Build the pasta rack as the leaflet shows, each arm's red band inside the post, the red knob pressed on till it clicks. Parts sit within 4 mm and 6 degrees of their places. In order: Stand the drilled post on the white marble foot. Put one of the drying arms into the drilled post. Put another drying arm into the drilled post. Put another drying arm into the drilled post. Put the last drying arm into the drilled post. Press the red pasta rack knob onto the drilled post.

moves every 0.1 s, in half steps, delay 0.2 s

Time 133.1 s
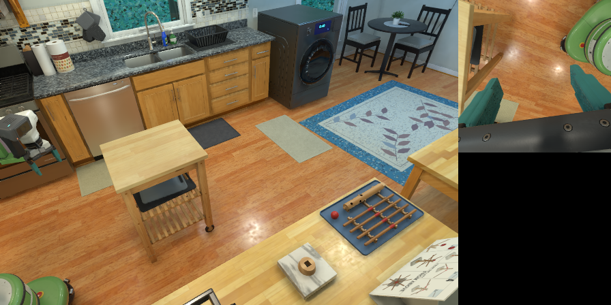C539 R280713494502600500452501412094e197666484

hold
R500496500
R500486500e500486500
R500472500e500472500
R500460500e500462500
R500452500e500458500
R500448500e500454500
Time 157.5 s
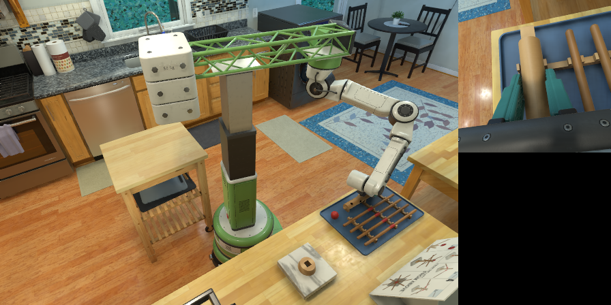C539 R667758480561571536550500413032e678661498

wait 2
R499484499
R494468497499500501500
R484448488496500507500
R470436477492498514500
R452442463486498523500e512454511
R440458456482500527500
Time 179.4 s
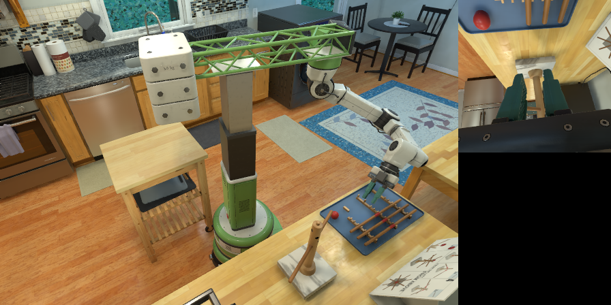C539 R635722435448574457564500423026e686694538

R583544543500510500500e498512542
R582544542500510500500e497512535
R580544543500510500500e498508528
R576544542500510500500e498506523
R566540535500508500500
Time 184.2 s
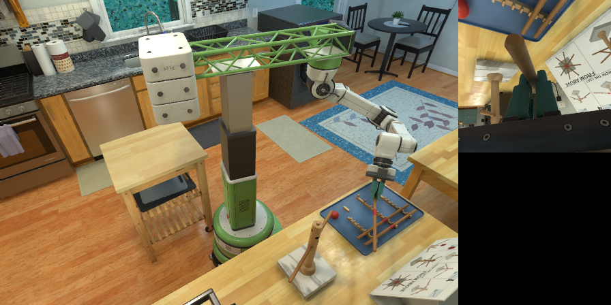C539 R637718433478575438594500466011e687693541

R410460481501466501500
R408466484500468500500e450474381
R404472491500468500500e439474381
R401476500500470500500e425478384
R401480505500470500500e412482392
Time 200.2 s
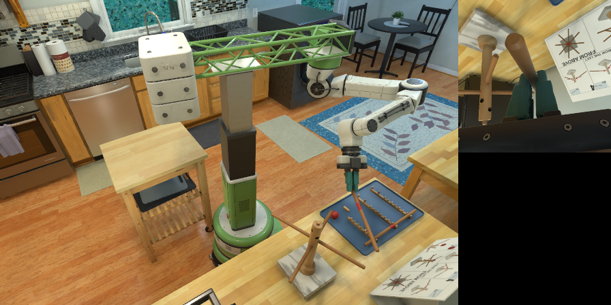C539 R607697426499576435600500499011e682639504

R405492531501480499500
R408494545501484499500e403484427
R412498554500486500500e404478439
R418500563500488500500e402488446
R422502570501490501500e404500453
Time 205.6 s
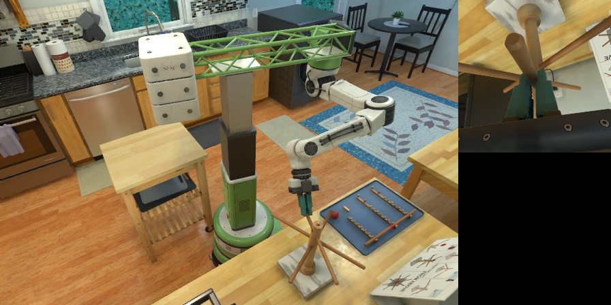C539 R563703404509577437599500514011e634637468

hold
R501504501
R500504500499500499500
hold
R499504501500500500515
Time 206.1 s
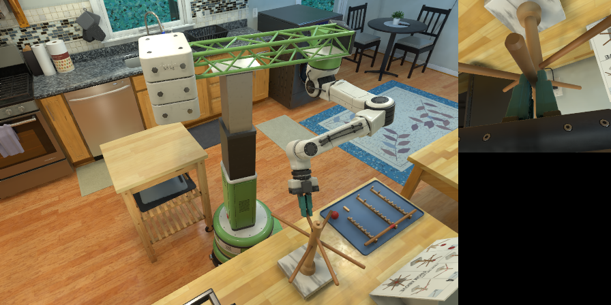C539 R563703404509576435599500514011e634638468

hold
hold
hold
R500500500
hold
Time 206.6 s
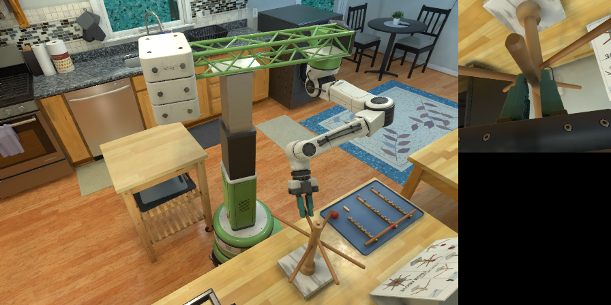C539 R563704404509575435599500514026e633638468

hold
hold
R503486506
R509472514500502500500
R530460523500510500500e543466522
R556454531500516500500e576458539
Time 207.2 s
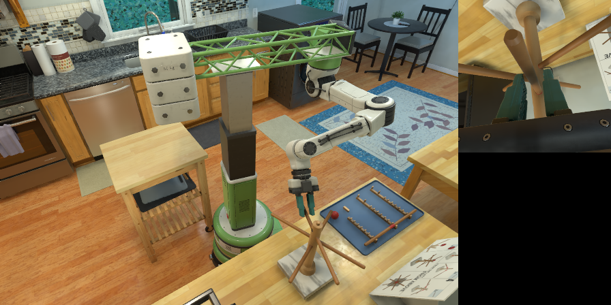C539 R564702405509575435599500514026e634638468

R579458533500520500500e598466554
R588470532500524500500e608478567
R594482532500526500500e611486578
R596492530500526500500e608496586
R596502530500526500500e598506591
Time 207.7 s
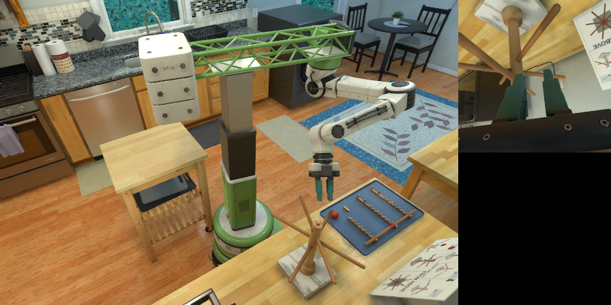C539 R582692413497575434600500496026e655629480

R595512527500526500500e590512594
R594522526500526500500e577518593
R593530525500526500500e570530592
R591540523500526500500e560540588
R588546520500526500500e552544585
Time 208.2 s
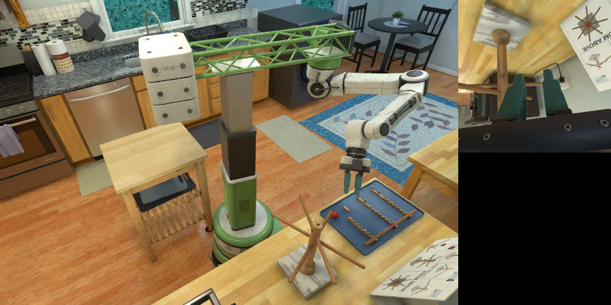C539 R608695421482575436596500472026e681631504

R585552521500526500500e543556580
R585552521500526500500
R585554521500526500500
R585554521500526500500
R584554522500524500500e509594561
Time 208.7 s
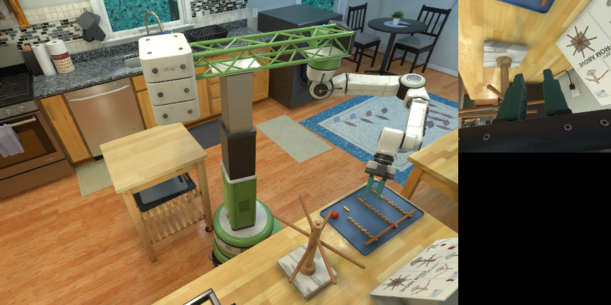C539 R634710427465575443585500448026e695651530

R583556521499524499500e500582547
R583556521499526499500e494576536
R583556521500526500500e489568523
R584556519500524500500e488554510
R584556519499524499500e487544499
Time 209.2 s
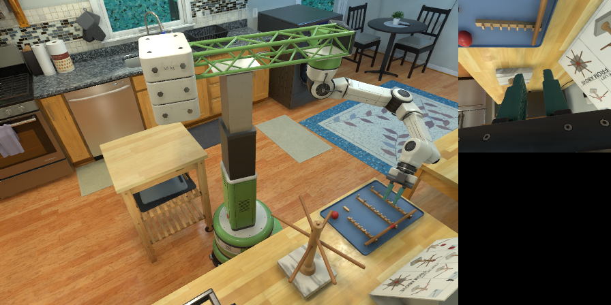C539 R655724432454574452573500431026e696670541

R583556521499524499500e488536489
R580554521500524500500e487528479
R567550517500520500500e487522473
R551544513500516497500
R534532508500510497500
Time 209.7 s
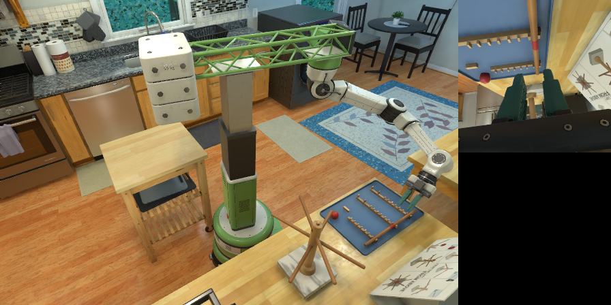C539 R677739438444574463556501417026e692682540

R516522504
R504512501
hold
R500500500
hold
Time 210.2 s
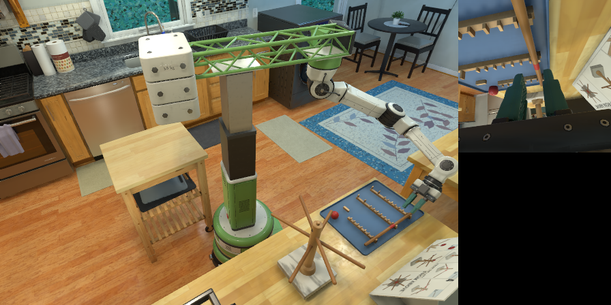C539 R683745439442574466551500414026e690685536

R500502500
R500512500
R500526500
R500538500
R499544499
R499544499
R500540500e490514488
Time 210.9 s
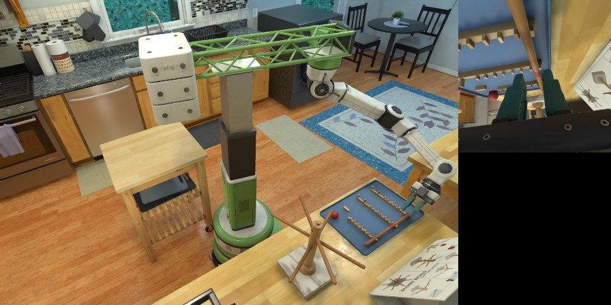C539 R683751439442574466550500414026e688688535

R500532500
R500522500500500500500
R499512501
hold
R500500500
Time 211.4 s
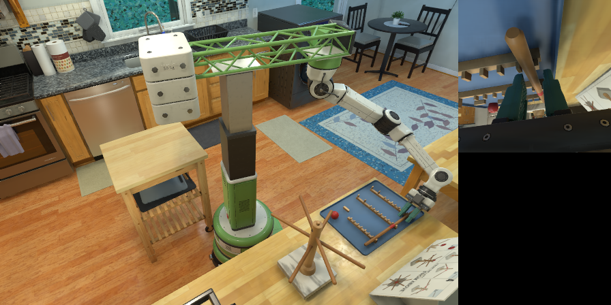C539 R683761439442574466550500414026e685693531

R500500500500500500474
hold
R500498500
hold
hold
hold
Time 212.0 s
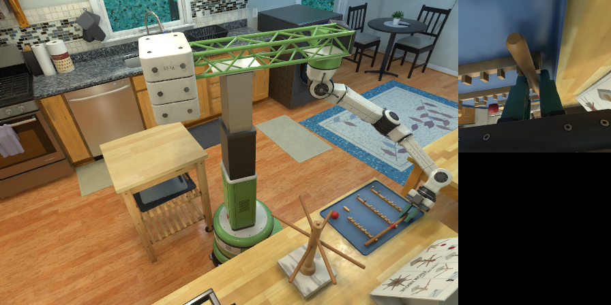C539 R683761439442574466550500414013e685693531

hold
hold
R500484500
R499466499
R497436492500504500500
R493414485500506500500e521452498
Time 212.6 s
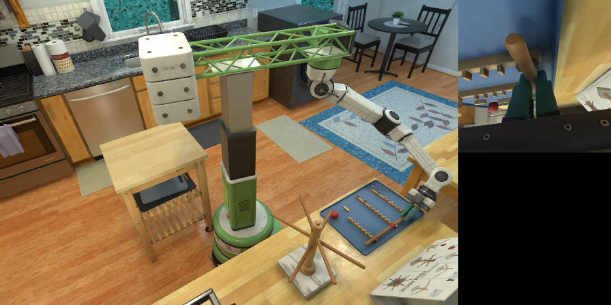C539 R683759439442574466551500414011e685692532

R488400478500508500500e522442488
R485398475500508500500e516446480
R485396469500510500500e511442471
R484398468501510499500
R482398466501510499500
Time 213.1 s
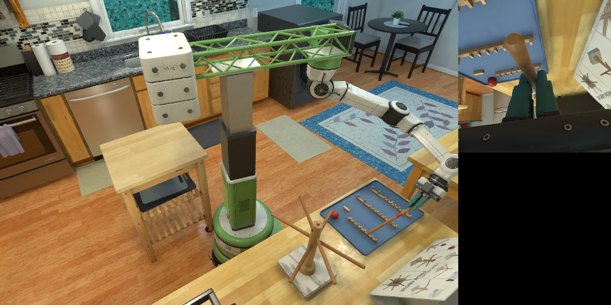C539 R681734434441575470545500411011e690680531

R481400468500510500500
R478400465500510500500e493444458
R474404464500510500500e490442452
R462410458500512500500e482448447
R452420454500512500500e476456438
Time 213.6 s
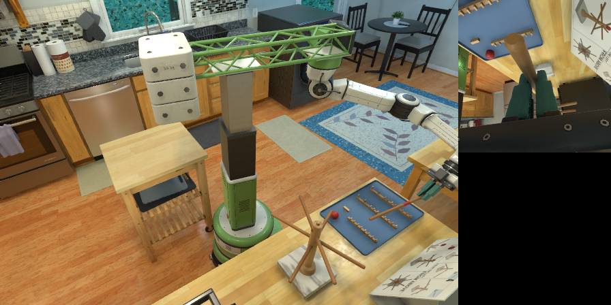C539 R675704424439576477535500406011e690661518

R436434448501512499500e466462437
R426448444501512499500e460470434
R418468441500512500500e456480430
R414484443500510500500e452492432
R411500443499510499500e449496435
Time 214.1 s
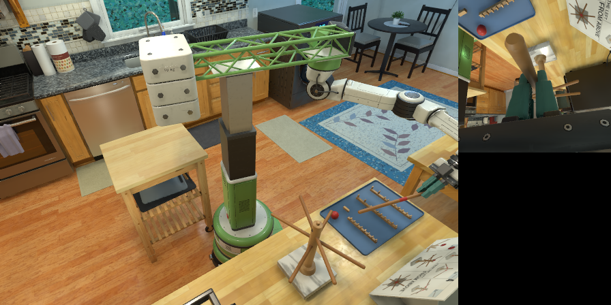C539 R660689411437576484525500403011e683653504

R415520444499512499500
R428528454500510500500
R443528465500508500500
R461520477499504499500
R474510486
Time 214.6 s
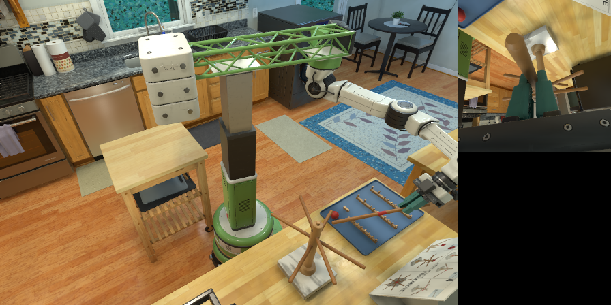C539 R638692397436577491515501401011e667653486

R489502495500500500500
hold
R500500500
hold
hold
R497498500
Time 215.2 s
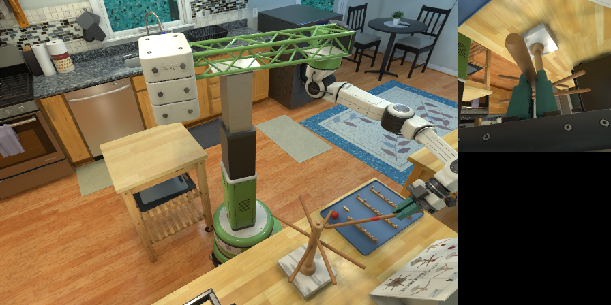C539 R633694394437577491514500401011e662655482

R494498497500502500500
R491498497
R489500497
R487500499
R487500499
R490500499
